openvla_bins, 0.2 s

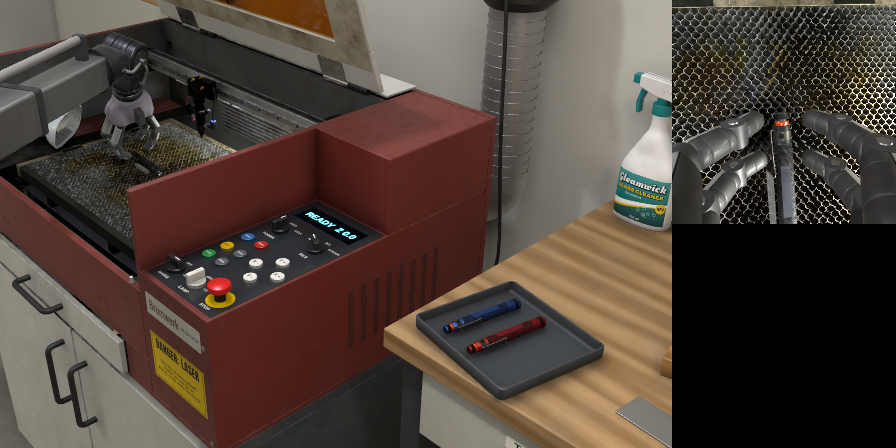R -434 -169 1818, -12 63 77, 79 -42 46, 30, tips 18 -23 146, 18 23 147, -18 23 147, -18 -23 147. Camera 746, 0 -88 -48

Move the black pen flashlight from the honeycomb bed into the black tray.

130 134 133 103 130 121 61 128 128 128 128 128 128 128 128 128 128 128 128
